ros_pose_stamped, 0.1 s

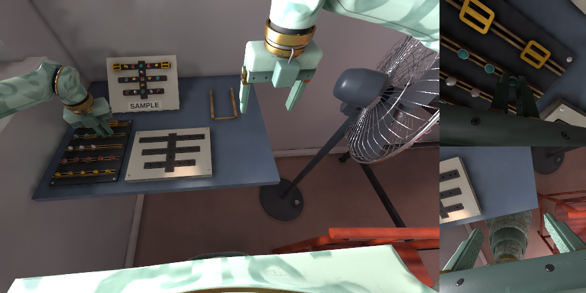R 421 -127 242, 0 0 -100, 0 -100 0, 90. L 555 354 24, 1 -1 -100, 34 -94 2, 11. Base. Camera 148 -5 505, 55 -4 -83, -8 -100 0
right_pose: {position: {x: 0.4209, y: -0.1272, z: 0.2418}, orientation: {x: 1.000, y: 0.000, z: -0.001, w: 0.001}}
right_gripper: {position: 0.0898}
left_pose: {position: {x: 0.5555, y: 0.3536, z: 0.0241}, orientation: {x: 0.985, y: 0.172, z: 0.001, w: 0.008}}
left_gripper: {position: 0.0112}
base: {forward: 0.0000, left: 0.0000, turn_left: 0.000}

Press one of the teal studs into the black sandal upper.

left_pose: {position: {x: 0.5549, y: 0.3527, z: 0.0330}, orientation: {x: 0.985, y: 0.172, z: 0.002, w: 0.008}}
left_gripper: {position: 0.0001}
base: {forward: 0.0000, left: 0.0002, turn_left: 0.000}
